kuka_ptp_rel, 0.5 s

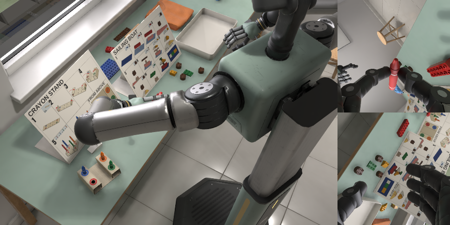R joints 78 91 -102 117 -29 22 45, 458 -302 263, 34 69 -64, 14 64 76, 56, tips 0 -48 145, 23 26 146, 0 26 147, -23 27 147. L joints 62 56 -103 91 -24 41 -2, 444 141 136, -11 -88 -46, 59 32 -74, 8, tips 0 14 145, 23 -87 141, 0 -11 147, -23 -86 141. Torso joints 825. Base. Camera -328 697 1336, 47 -39 -79, -60 -80 3

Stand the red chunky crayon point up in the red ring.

R: PTP_REL {A1 -0.05, A2 -0.10, A3 -0.05, A4 -0.10, A5 0.07, A6 -0.01, A7 -0.02}
R: GRIP(56.0)
L: PTP_REL {A1 -13.02, A2 14.84, A3 7.94, A4 -3.56, A5 2.70, A6 22.00, A7 21.01}
L: GRIP(0.0)
L: SET_ring({ring_x 0.0, ring_y 2.1, ring_z 1.4})
